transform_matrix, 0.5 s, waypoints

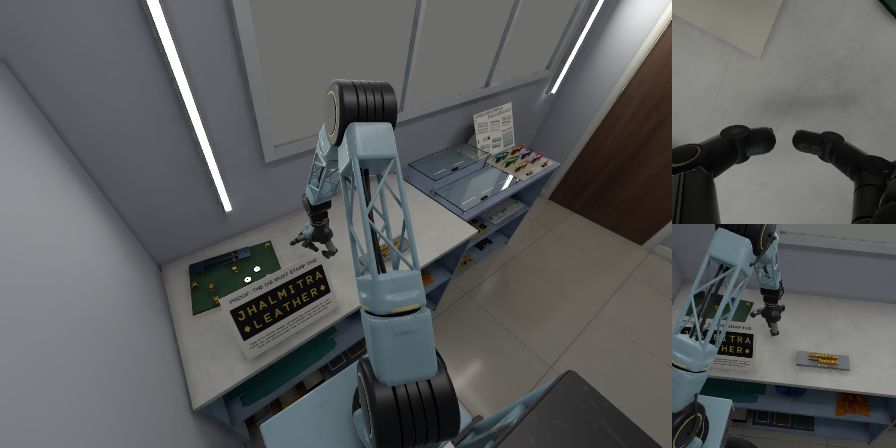R 673 -159 869, 1 -1 -100, 90 44 0, 15, tips 0 -20 158, 30 124 157, 0 18 160, -30 124 157. Base. Camera 11 161 1731, 62 -37 -69, -52 -86 0
matrix: -0.439 0.899 0.007 0.673 0.899 0.439 -0.007 -0.159 -0.010 0.003 -1.000 0.869; gripper: 0.015; thumb: 0.000 -0.020 0.158; index: 0.030 0.124 0.157; middle: 0.000 0.018 0.160; ring: -0.030 0.124 0.157
base: 0.000 0.000 0.000

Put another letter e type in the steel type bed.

matrix: -0.827 0.562 0.004 0.707 0.562 0.827 -0.001 0.036 -0.003 0.002 -1.000 0.865; gripper: 0.016; thumb: 0.000 -0.020 0.157; middle: 0.000 0.019 0.160
